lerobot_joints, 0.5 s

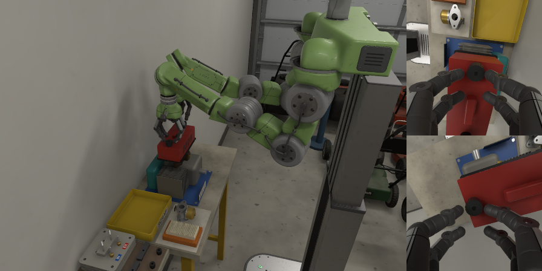R joints -14 14 72 31 105 164 46, 567 -80 1142, 0 0 -100, 30 95 0, 29, tips 18 -22 147, 18 22 147, -18 22 147, -18 -22 146. L joints -15 10 90 12 122 145 -38, 553 70 1141, 0 0 -100, 100 8 0, 29, tips 18 22 146, 18 -22 147, -18 -22 146, -18 22 146. Torso joints 833. Base. Camera 156 1040 1771, 23 -83 -51, -96 -27 0
{"right_j1.pos": -13.8, "right_j2.pos": 14.4, "right_j3.pos": 72.4, "right_j4.pos": 31.4, "right_j5.pos": 105.2, "right_j6.pos": 164.4, "right_j7.pos": 46.4, "right_grip.pos": 23, "right_thumb_x.pos": 18.0, "right_thumb_y.pos": -22.4, "right_thumb_z.pos": 146.7, "right_index_x.pos": 18.4, "right_index_y.pos": 22.2, "right_index_z.pos": 147.0, "right_middle_x.pos": -18.4, "right_middle_y.pos": 22.2, "right_middle_z.pos": 146.6, "right_ring_x.pos": -18.4, "right_ring_y.pos": -22.1, "right_ring_z.pos": 146.4, "left_j1.pos": -15.3, "left_j2.pos": 9.8, "left_j3.pos": 89.6, "left_j4.pos": 12.0, "left_j5.pos": 122.3, "left_j6.pos": 144.8, "left_j7.pos": -37.6, "left_grip.pos": 23, "left_thumb_x.pos": 18.2, "left_thumb_y.pos": 22.3, "left_thumb_z.pos": 146.4, "left_index_x.pos": 18.4, "left_index_y.pos": -22.4, "left_index_z.pos": 147.0, "left_middle_x.pos": -18.4, "left_middle_y.pos": -21.7, "left_middle_z.pos": 146.2, "left_ring_x.pos": -18.4, "left_ring_y.pos": 21.6, "left_ring_z.pos": 146.1, "t1.pos": 833.2, "forward.pos": 0.0, "left.pos": 0.0, "turn_left.pos": 0.0}

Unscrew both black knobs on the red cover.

{"right_j1.pos": -12.7, "right_j2.pos": 6.8, "right_j3.pos": 83.0, "right_j4.pos": 25.3, "right_j5.pos": 115.0, "right_j6.pos": 153.7, "right_j7.pos": 123.2, "right_grip.pos": 21, "right_thumb_x.pos": 18.0, "right_thumb_y.pos": -20.8, "right_thumb_z.pos": 146.7, "right_index_x.pos": 18.4, "right_index_y.pos": 20.2, "right_index_z.pos": 147.0, "right_middle_x.pos": -18.4, "right_middle_y.pos": 20.8, "right_middle_z.pos": 146.7, "right_ring_x.pos": -18.4, "right_ring_y.pos": -21.5, "right_ring_z.pos": 146.4, "left_j1.pos": -14.6, "left_j2.pos": 2.4, "left_j3.pos": 90.4, "left_j4.pos": 20.6, "left_j5.pos": 119.0, "left_j6.pos": 148.9, "left_j7.pos": -110.1, "left_grip.pos": 22, "left_thumb_x.pos": 18.1, "left_thumb_y.pos": 21.2, "left_thumb_z.pos": 146.4, "left_index_x.pos": 18.4, "left_index_y.pos": -20.3, "left_index_z.pos": 146.5, "left_middle_x.pos": -18.4, "left_middle_y.pos": -20.9, "left_middle_z.pos": 146.2, "left_ring_x.pos": -18.4, "left_ring_y.pos": 20.8, "left_ring_z.pos": 146.2, "t1.pos": 837.7, "forward.pos": 0.1, "left.pos": -0.2, "turn_left.pos": 0.0}
